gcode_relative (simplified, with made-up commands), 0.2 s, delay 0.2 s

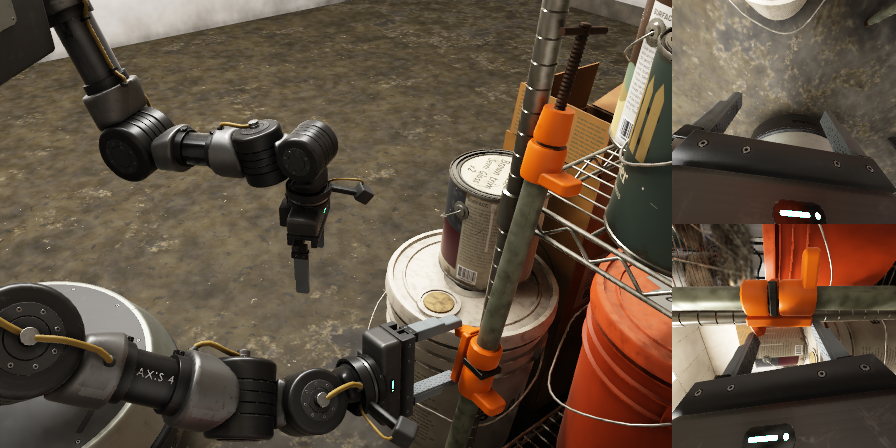R 727 -39 485, 76 64 -13, 7 -27 -96, 73. L 500 165 438, 0 0 -100, 0 -100 0, 110. Camera 678 -615 1085, -14 80 -58, 98 17 0

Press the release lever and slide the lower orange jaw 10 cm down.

T1 G91 G1 X0.8 Y0.7 Z5.4 A0.1 B0.1 C-0.2 S94.6
T2 G91 G1 X0.0 Y-0.1 Z0.0
